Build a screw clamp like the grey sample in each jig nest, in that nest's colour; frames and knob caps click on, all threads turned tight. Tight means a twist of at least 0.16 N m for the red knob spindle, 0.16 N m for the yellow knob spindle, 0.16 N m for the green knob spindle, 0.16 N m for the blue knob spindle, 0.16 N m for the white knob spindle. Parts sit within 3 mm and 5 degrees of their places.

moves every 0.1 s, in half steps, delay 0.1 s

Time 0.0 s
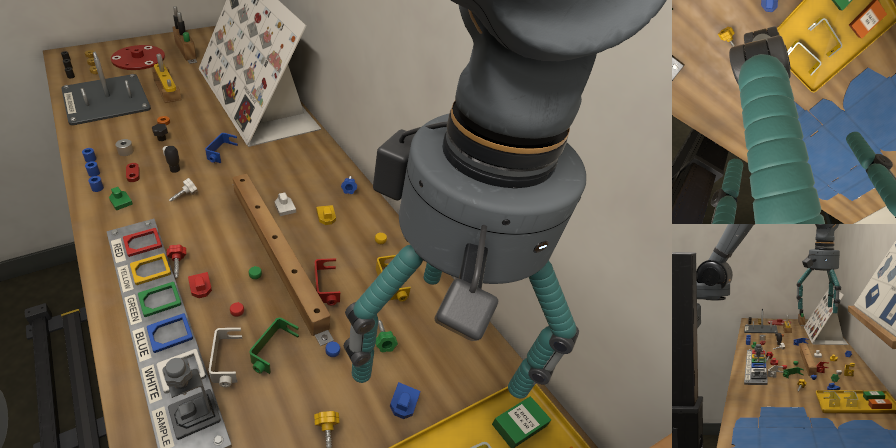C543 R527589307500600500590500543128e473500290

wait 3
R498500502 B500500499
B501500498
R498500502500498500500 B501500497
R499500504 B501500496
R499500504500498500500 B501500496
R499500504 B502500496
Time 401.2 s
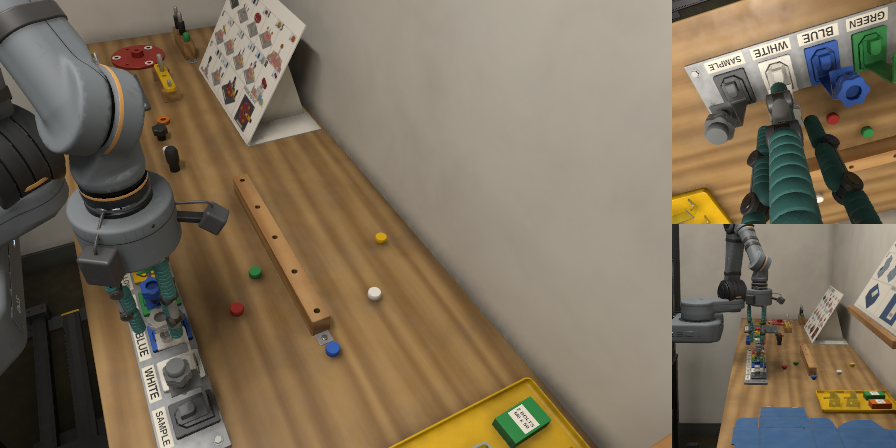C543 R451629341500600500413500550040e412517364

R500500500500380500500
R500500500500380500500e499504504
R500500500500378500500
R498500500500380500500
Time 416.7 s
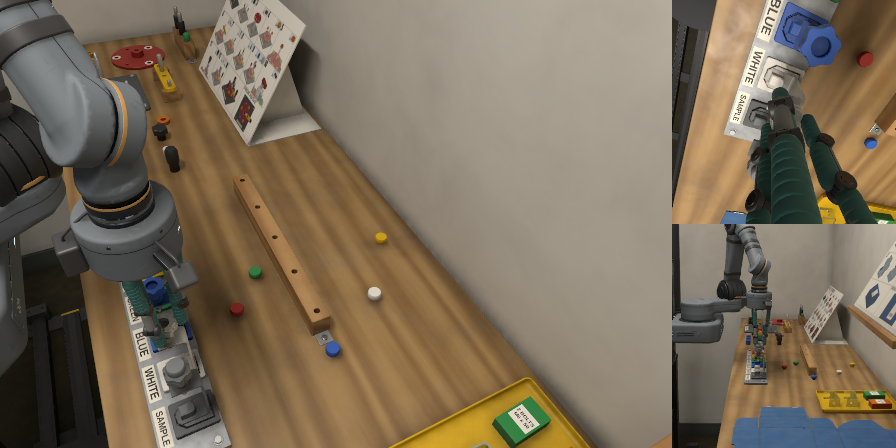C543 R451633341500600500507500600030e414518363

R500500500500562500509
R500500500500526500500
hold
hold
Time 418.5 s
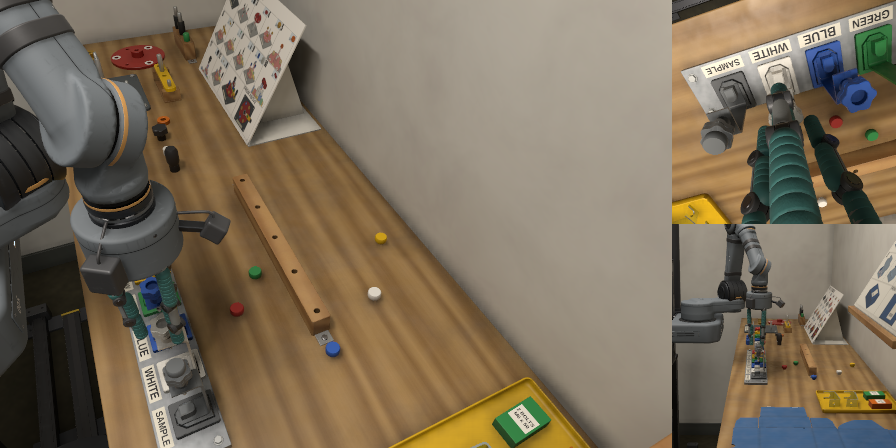C543 R451633341500600500409500542040e414518363

R500500500500382500500
R498500500500382500500
R500500498500384500500
R502500498500382500500
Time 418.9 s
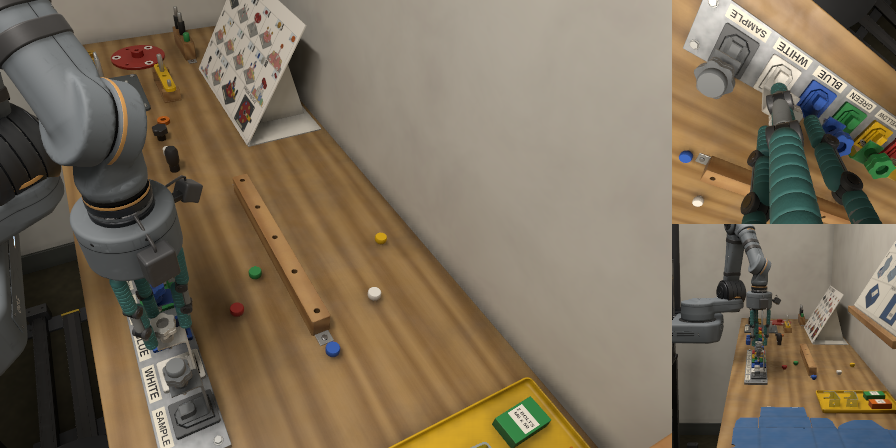C543 R451633341500600500410500456040e414518363

R500500500500384500500
R500500502500390500500
R500500500500404500487
R500500500500442500500
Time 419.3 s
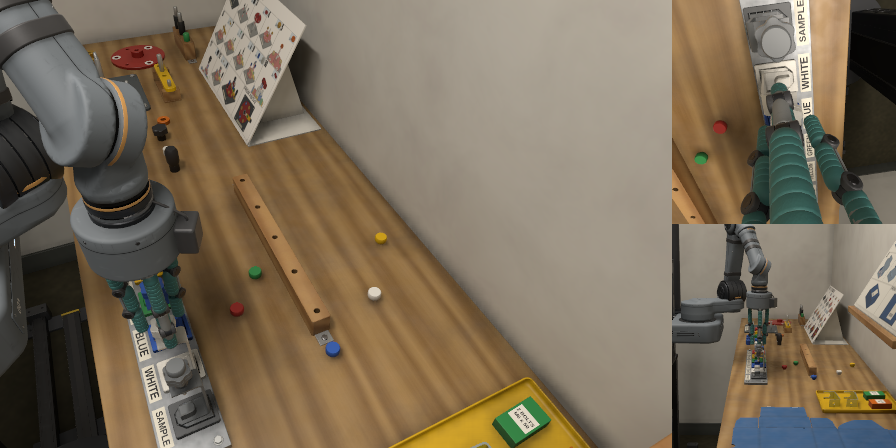C543 R451633341500600500462500408040e414518363

R500500500500478500500
hold
hold
hold
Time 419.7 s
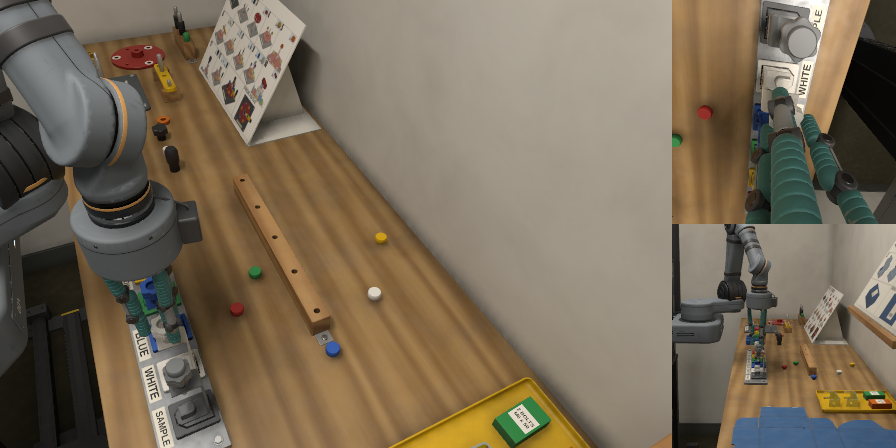C543 R451633341500600500479500402031e414518363

R500500500500508500495
R500500500500538500500
R500500500500572500500
R500502500500592500500
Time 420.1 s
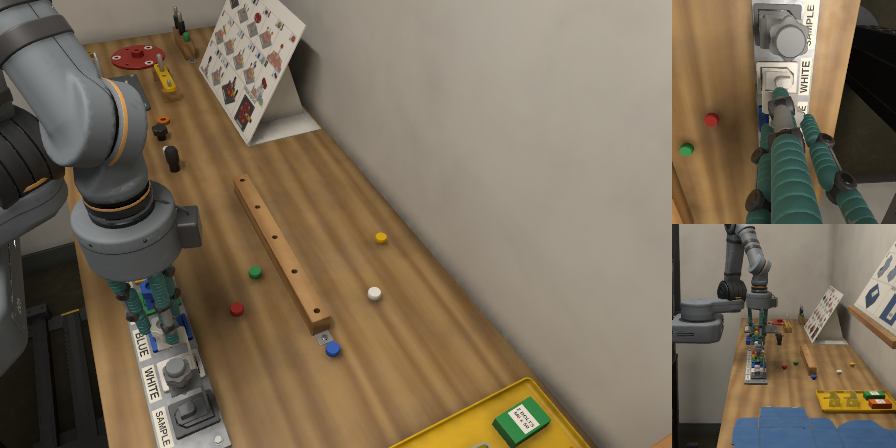C543 R451633341500600500460500408030e414518363

R500502500500600500500
R500502500500604500500
R500502500500604500500
R500502500500604500500
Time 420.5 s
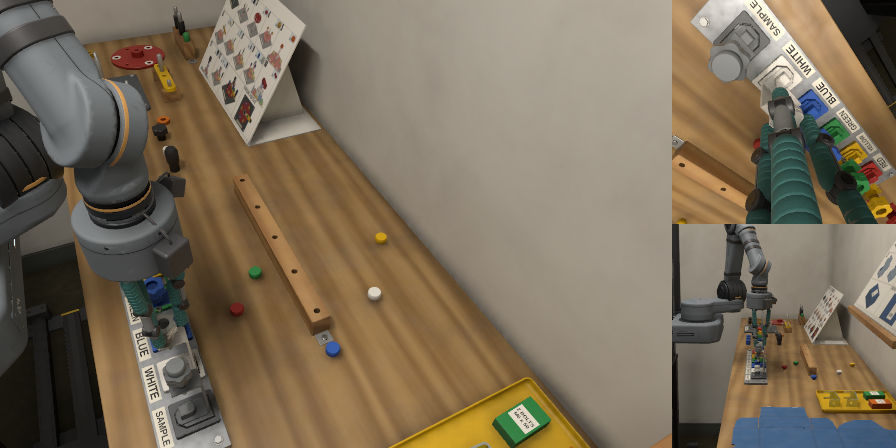C543 R451633341500600500408500460030e414518363

R500502500500606500500
R500502500500606500500
R500502500500604500500
R500502500500604498500
